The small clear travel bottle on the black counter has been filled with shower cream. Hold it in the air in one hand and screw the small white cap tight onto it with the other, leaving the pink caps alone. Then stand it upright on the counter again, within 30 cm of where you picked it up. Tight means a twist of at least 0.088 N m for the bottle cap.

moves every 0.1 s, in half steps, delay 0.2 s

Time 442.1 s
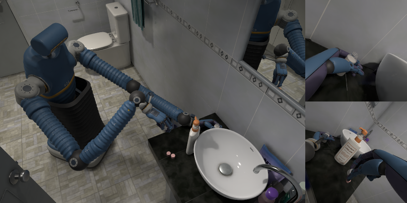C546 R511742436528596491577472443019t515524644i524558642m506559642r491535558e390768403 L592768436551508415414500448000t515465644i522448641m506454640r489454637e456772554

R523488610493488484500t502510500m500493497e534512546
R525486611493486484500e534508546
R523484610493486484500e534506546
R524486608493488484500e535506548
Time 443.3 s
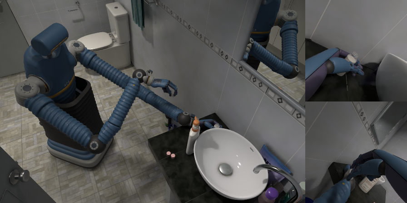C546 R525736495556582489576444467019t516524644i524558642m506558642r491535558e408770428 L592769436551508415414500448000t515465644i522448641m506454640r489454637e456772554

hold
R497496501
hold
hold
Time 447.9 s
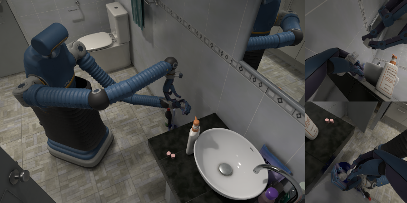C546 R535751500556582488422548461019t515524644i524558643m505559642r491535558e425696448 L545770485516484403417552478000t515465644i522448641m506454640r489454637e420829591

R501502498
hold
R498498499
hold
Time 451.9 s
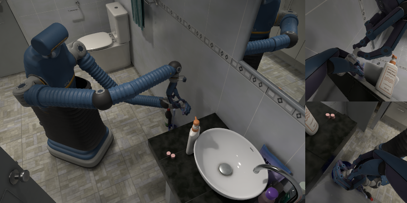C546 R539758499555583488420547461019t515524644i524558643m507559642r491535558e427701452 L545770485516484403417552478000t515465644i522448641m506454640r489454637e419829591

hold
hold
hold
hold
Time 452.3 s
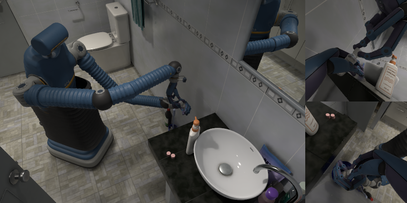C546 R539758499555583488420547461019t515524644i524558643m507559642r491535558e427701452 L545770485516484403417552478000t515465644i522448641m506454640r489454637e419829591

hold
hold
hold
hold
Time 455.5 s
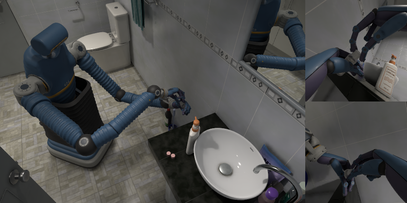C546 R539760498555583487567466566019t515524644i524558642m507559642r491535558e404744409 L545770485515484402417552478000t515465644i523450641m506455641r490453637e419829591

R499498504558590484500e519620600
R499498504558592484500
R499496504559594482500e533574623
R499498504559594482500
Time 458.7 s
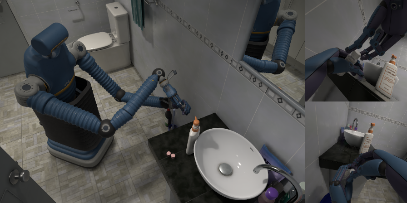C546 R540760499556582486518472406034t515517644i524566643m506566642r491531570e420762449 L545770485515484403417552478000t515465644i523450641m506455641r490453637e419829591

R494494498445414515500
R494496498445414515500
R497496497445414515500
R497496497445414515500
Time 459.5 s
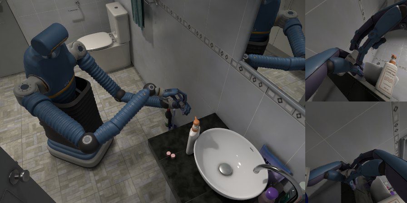C546 R540761499556582485582448524034t515517644i524566643m506566642r491531570e406740411 L545770485515484402417552478000t515465644i523450641m506455641r490453637e419829591

R501494498466442510500
R499492497468450511500 L499494502
R498490499470456510500
R500492500473458509500
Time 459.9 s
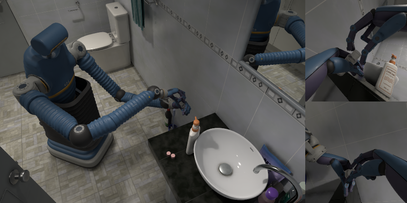C546 R540761498556582486561470574034t515517644i524566643m506566642r491531570e405714407 L545770485515484402417552478000t515465644i523450641m506455641r490453637e419829591

R501494498473458509500
R499496502468452509500e522570515 L498496499
R499494504464444509500e530604523
R497500501461440512500e538584541
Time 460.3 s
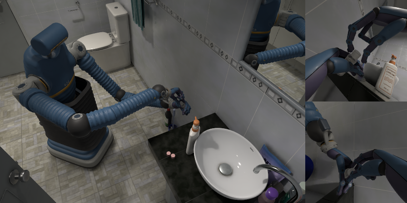C546 R540760498556582486539489591034t515517644i524566643m506566642r491531570e406702411 L545770485515484403417552478000t515465644i523450641m506455641r490453637e419829591

R498494499453430511500
R497492501445422513500
R499494502443418514500
R501494503442416516500e555462601 L499498502
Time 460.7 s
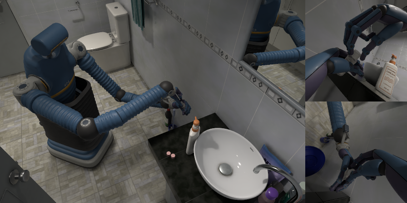C546 R540760498556582487498517599034t515517644i524566643m506566642r491531570e413715417 L545770485515484402417552478000t515465644i523450641m506455641r490453637e419829591

R501494503440416515500
R499492502438416514500
R498494499438418514500e532464592
R498494499441420513500
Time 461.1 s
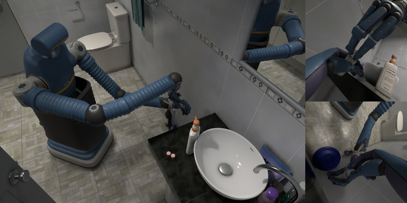C546 R540760498556582488437552558034t515517644i524566643m506566642r491531570e421708435 L545770485515484403417552478000t515465644i523450641m506455641r490453637e419829591

R498494499448430512500e518468568
R499494497457442511500
R500492496467458506500e510498534
R498494499477470504500e511518521
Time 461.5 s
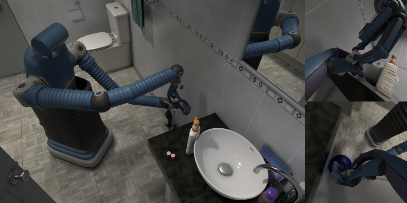C546 R540760499556582488417555491034t515517644i524566643m506566642r491531570e426700450 L545770485515484403417552478000t515465644i523450641m506455641r490453637e419829591

R496498499487484501500
R498498499
hold
R498494499500500500500
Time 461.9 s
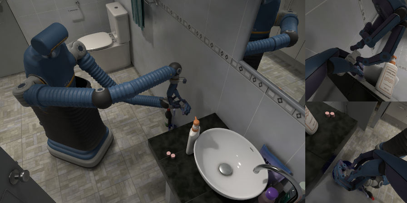C546 R540760499556582487421548462034t515517644i524566643m506566642r491531570e427699453 L545770485515484403417552478000t515465644i523450641m506455641r490453637e419829591

hold
hold
hold
hold
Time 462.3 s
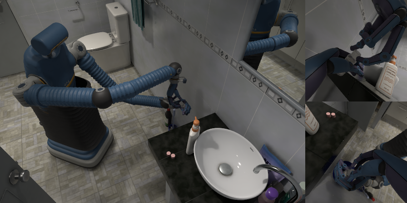C546 R540760499556582487421548461034t515517644i524566643m506566642r491531570e427699453 L545770485515484403417552478000t515465644i523450641m506455641r490453637e419829591

hold
hold
hold
hold
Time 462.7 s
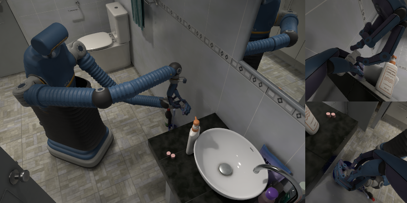C546 R540760499556582487421548461034t515517644i524566643m506566642r491531570e427699453 L545770485515484403417552478000t515465644i523450641m506455641r490453637e419829591

hold
hold
hold
hold
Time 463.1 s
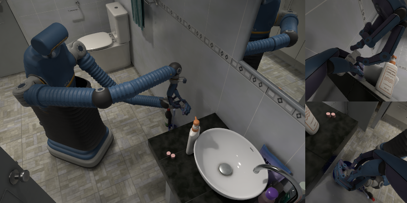C546 R540760499556582487421548461034t515517644i524566643m506566642r491531570e427699453 L545770485515484403417552478000t515465644i523450641m506455641r490453637e419829591

hold
hold
hold
hold
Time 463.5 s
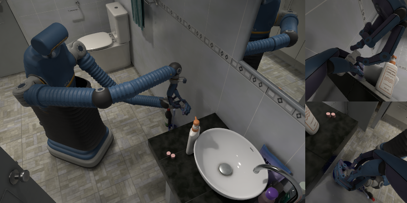C546 R540760499556582487421548461034t515517644i524566643m506566642r491531570e427699453 L545770485515484403417552478000t515465644i523450641m506455641r490453637e419829591

hold
hold
hold
hold
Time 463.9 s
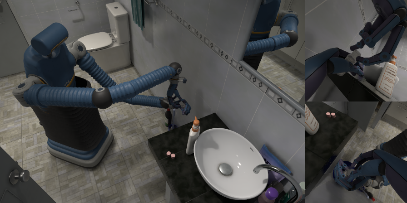C546 R540760499556582487421548461034t515517644i524566643m506566642r491531570e427699453 L545770485515484403417552478000t515465644i523450641m506455641r490453637e419829591

hold
Rt500502500i500497500m500498500e506520507 Lt501489499i498506499m500502500
R498496499t500505500i500494500m500495500 Lt502481497i498510497m500504498r500502499
R498496499t500505500i500494500 Lt502480497
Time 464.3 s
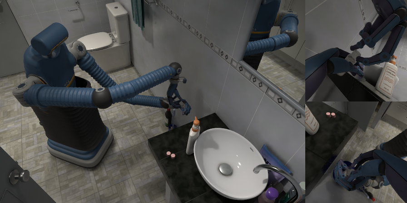C546 R540760499556582487421548461034t515517644i524566643m506566642r491531570e427699453 L545770485515484403417552478000t515465644i523450641m506455641r490453637e419829591

Rt500505500i500494500m500495500 Li498510496
Rt500505500i500494500m500495500 Lm499504498
Rt500505500i500498500m500499500
Ri499497498m500498498
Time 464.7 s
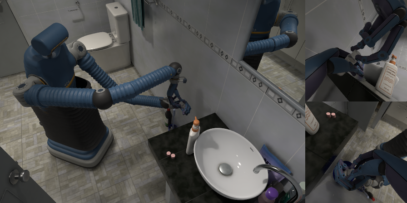C546 R541760499556582487421548461024t515521644i524560643m506561642r491531570e427700453 L545770485515484403417552478000t515463644i523451641m506455641r490454637e419829591

Rt501513500i498493497m500494497r500501497
R498496499503502499500t501521499i498489495m500490495r500500496
R498496499510516495500t501522499i498489496m500490496r500500496
R499496497522534494500t502523499i498488496m500489496r500501496
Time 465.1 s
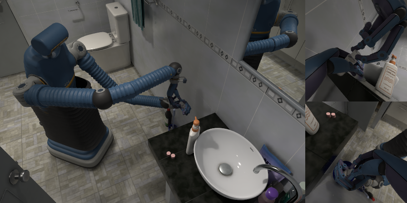C546 R541760499556582487421548461020t515524644i524558642m506560642r491532570e427700453 L545770485515484403417552478000t515463644i523451641m505455641r490454637e419829591

R497498497539558489500t502522499m500488495r500501496
R497498497553576486500i497488496
R498498495560584485500r500501497
R498498495560588483500t503521499r500501497e478556431
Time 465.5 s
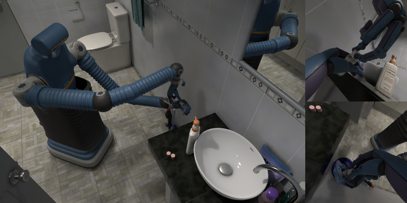C546 R541760499556582486417555490017t514526645i525558642m506560642r491533564e427704450 L545770485515484402417552478000t515463644i523451641m505455641r490454637e419829591

R497498497560588483500
R496496499560586483500r500501497e463560419
R497498497560586483500
R497498497560586483500e452562421
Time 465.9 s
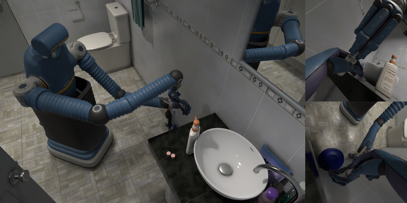C546 R541760498556582486435554554018t514526645i524558643m507560642r491534561e422715435 L545770485515484402417552479000t515463644i523451641m505455641r490454637e420829591

R496498499559582482500i498487495r500501499
R496498499556578483500
R496500500551572486500
R497500501545564485500e472548467
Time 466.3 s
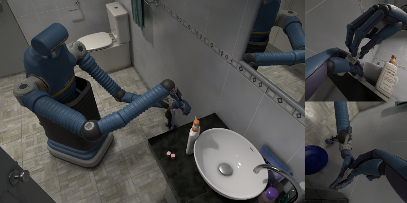C546 R540760498555582486498518598018t515526645i524558643m507560642r491535558e413726418 L545770485515484402417552479000t515463644i523451641m505455641r490454637e420829591

R497498501542560486500
R497500501541560488500
R497498501539560488500
R497500503539562488500
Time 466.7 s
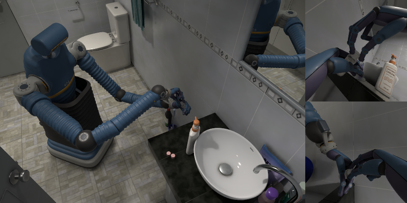C546 R540761498555582487545483588018t515526645i525557643m507560642r491535558e406735409 L545770484515484402417552479000t515463644i523451641m505455641r490454637e420829591

R499500504546570488500
R499500504553580486500
R499500504556586483500
R499498504556588483500
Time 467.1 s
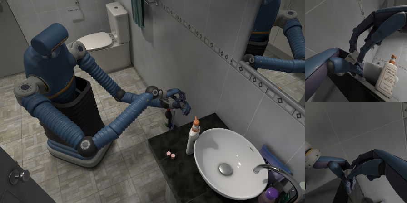C546 R539761498555582488576456549018t515526645i525557643m507560642r491535558e404753412 L545770485515484402417552479000t515463644i523451641m505455641r490454637e420829591

R500498504556590483500e527586616
R500498504558590484500
R499498504557590486500e537544631
R499500504557590486500e541526630
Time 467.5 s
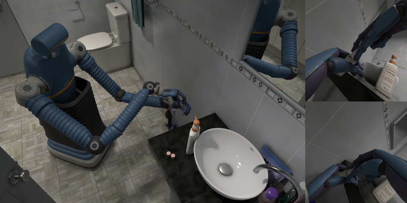C546 R540761498556582488578443475017t515526645i525557643m507560642r491535558e407776432 L545770485515484402417552478000t515463644i523451641m505455641r490454637e419829591

R499498504550582488500e542490600 Lt501482497
R499500504545572490500e541458559
R497494501538562491500t506522499i497490496e538442534
R497496501533552494500e532448528 L496494499
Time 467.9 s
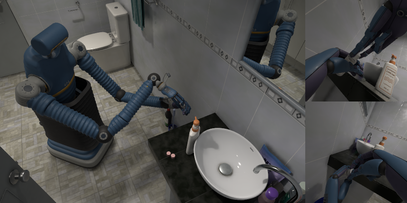C546 R540761499556582488538462415017t513526645i525557642m507560642r491535558e414781456 L545771485515484402417552479000t515463644i523451641m505455641r490454637e419829591

R498498499528542494500e525458523 Li499507498
R498496499524536494500e520468521
R498496499514522497500 L498494499i498509497
R498498499506508500500t508521498m499486494
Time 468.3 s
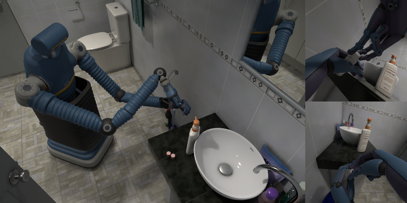C546 R540761499556582487503482402017t512526645i525556642m507561643r491535558e421771461 L545770485515484403418552478000t514462645i523452640m505455641r490454637e419829590

hold
Rt509522499
hold
Rt508520499m499487494
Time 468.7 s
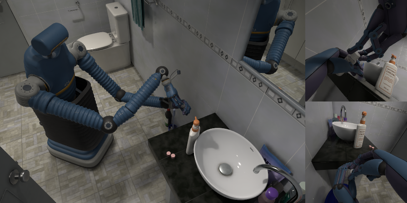C546 R540761499556582487490491401017t513526644i525556642m507561643r491535558e422768463 L545770485515484402417552479000t514463645i522452641m505455641r490453637e419829591

Rt504510500i499496499m499494498
Rt499500500i499500500m500500501
Rt499500500i500501500m500501500
Rt500499500
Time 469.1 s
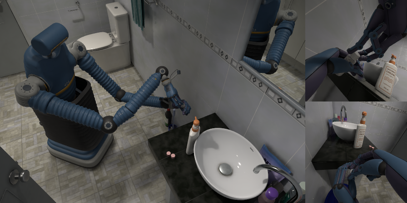C546 R540761499556582487490491401017t514526644i525556642m506561643r491535558e422768463 L545770485515484402417552479000t514463645i522452641m505455641r489453637e419829591

Ri500501500m500501499
Rt501499500i500502500m500501500
Rt502495500i500507500m500505500r500499501
Rt503490500i500512499m500507499r500498506
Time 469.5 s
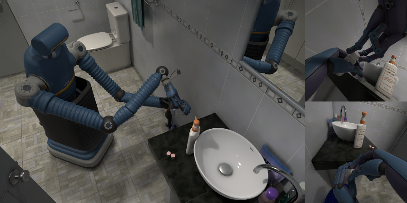C546 R540761499556582487490491401021t512523644i525557642m507562643r491535558e422768463 L545770485515484403418552478000t514463645i522452641m505455641r490453637e419829590

Rt503489500i499511499m500506499r500496508
Rt501494500i499505500m500502500r500497508
Rt500499500i499500500m500499500r500499506
Rt500502500r500500504
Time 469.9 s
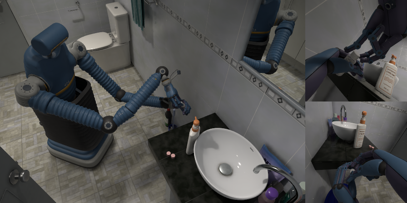C546 R540761499556582487490491401035t514517644i525566642m507568642r491534561e422769463 L545770485515484403417552478000t514463645i522452641m505455641r490454637e419829591

Ri500499500r500500503
hold
R493488502
R486476503e495530539
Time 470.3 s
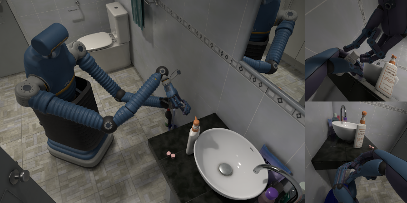C546 R540761499556582487490491401039t515514644i524568642m507568642r491531570e422769463 L545770485515484403417552478000t514463645i522452641m505455641r490454637e419829591

R477460499496496500500e489548549
R468452494491488501500e488538525
R464440483487482501500e491510479 L498496499
R462434476483476504500e495478436
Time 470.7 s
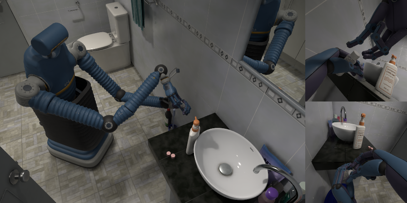C546 R538757500556582487491490401038t515515644i524568642m507568642r491531570e421773468 L545770485515484403417552478000t514463645i522452641m505455641r490454637e419829591

R463434475481474505500e496454408
R463434475481472505500e492454411
R466438478483474504500e490468432
R472450483487478506500
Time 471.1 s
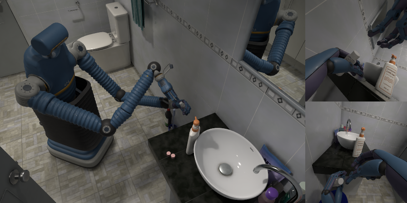C546 R531744495556582486508479403038t515515644i524568642m507568642r491531570e420770456 L545770485515484403417552478000t514463645i522452641m505455641r490454637e419829591

R481468488492486503500
R491482494
hold
R498496499500500500500
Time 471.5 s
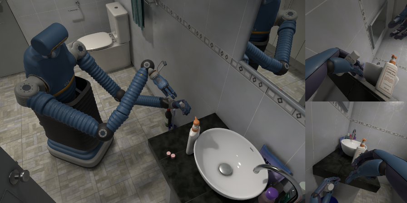C546 R525734492556582487524469408038t515515644i524568642m507568642r491531570e418764445 L545770485515484403417552478000t514463645i522452641m505455641r490454637e419829591

hold
hold
R496496499
hold
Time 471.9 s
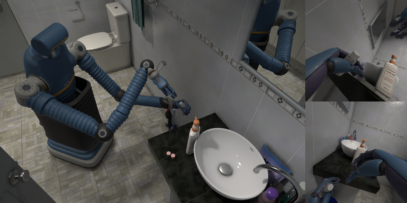C546 R525734492556582487524469408038t515515644i524568642m507568642r491531570e418764445 L545770485515484403417552478000t514463645i522452641m505455641r490454637e419829591

hold
hold
hold
hold
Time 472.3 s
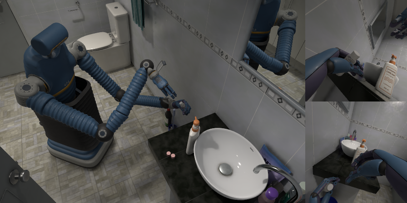C546 R525734491556582487524469408038t515515644i524568642m507568642r491531570e418764445 L545770485515484403417552478000t514463645i522452641m505455641r490454637e419829591

hold
hold
hold
hold
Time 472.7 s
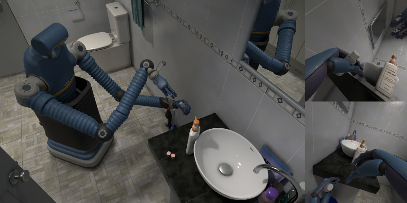C546 R525734491556582487524469408038t515515644i524568642m507568642r491531570e418764445 L545770485515484403417552478000t514463645i522452641m505455641r490454637e419829591

hold
hold
hold
hold
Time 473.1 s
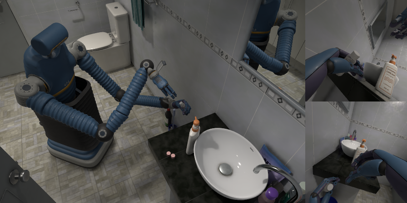C546 R525734491556582487524469408038t515515644i524568642m507568642r491531570e418764445 L545770485515484403417552478000t514463645i522452641m505455641r490454637e419829591

hold
hold
hold
hold
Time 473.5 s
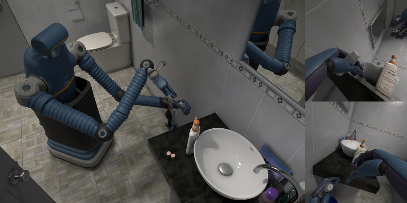C546 R525734491556582487524469408038t515515644i524568642m507568642r491531570e418764445 L545770485515484403417552478000t514463645i522452641m505455641r490454637e419829591

hold
hold
hold
hold
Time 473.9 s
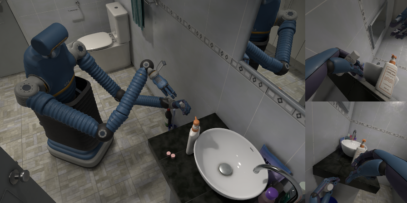C546 R525734491556582487524469408038t515515644i524568642m507568642r491531570e418764445 L545770485515484403417552478000t514463645i522452641m505455641r490454637e419829591

hold
hold
hold
hold
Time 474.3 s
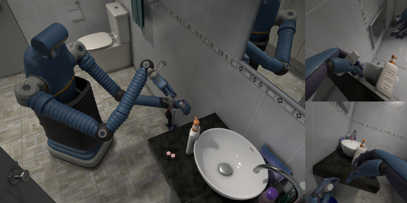C546 R525734491556582487524469408038t515515644i524568642m507568642r491531570e418764445 L545770485515484403417552478000t514463645i522452641m505455641r490454637e419829591

R485492483504500495500 L508484484501498509500
R469486464510502491500 L520470467502494518500
R451480444519502486500e466538456 L528456451501488524500
R438478433523502481500e454548447 L536454441503486531500e603418545
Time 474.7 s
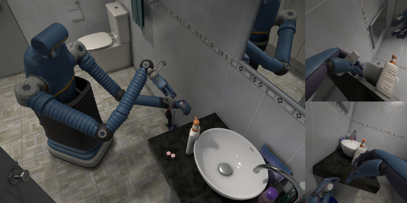C546 R524734490557581488524470408038t515515644i524568642m507568642r491531570e417765444 L546770484516484403416550478000t514463645i522452641m505455641r490454637e421828592

R431476423525502480500e446556446 L542458437504486534500e600410518
R431476423526502478500e445556455 L547464435503486536500e585410486
R431478423525502480500e443556458 L549476429503484536500e571416457
R435478425524504482500e447552464 L557482426504484534500
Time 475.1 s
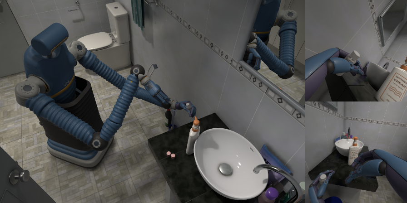C546 R513729477566575499519482404038t515515644i524568642m507568642r491531570e409774433 L555762472528489405410531470000t514463645i522452641m505455641r490454637e440813600

R448480441519504484500e456542474 L559486422504486534500
R462486459513502488500e468532483 L556488423504486534500
R479490481507500494500 L548494433504488527500
R492494493 L535508443503492520500
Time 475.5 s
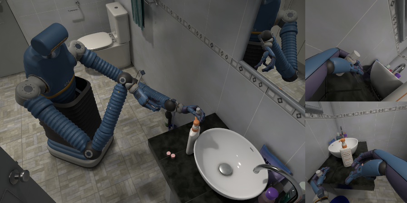C546 R501725463576564511516497401038t515515644i524568642m507568642r491531570e398784425 L568759457539498408408508461000t514463645i522452641m505455641r490454637e453796589

L521520457502496512500
L510526470
L503526482
L500518494
